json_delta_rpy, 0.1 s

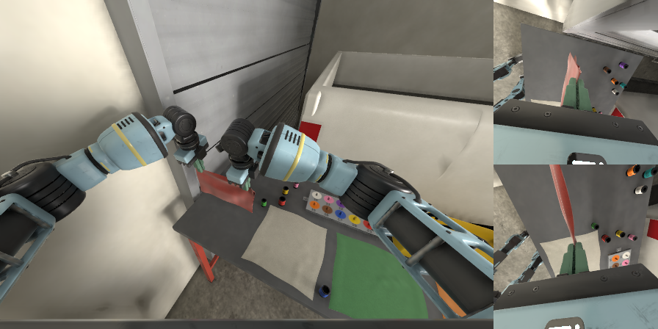R 500 3 225, 15 -8 -99, 88 -44 17, 2. L 588 174 226, 16 -8 -98, 88 -44 18, 2. Base. Head 0 40. Camera 122 1 635, 77 0 -64, 0 -100 0

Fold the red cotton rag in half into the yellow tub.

{"right": {"grip": 0.01}, "left": {"grip": 0.00}, "base": {"forward": -0.2, "left": -4.9, "turn_left": -0.5}}
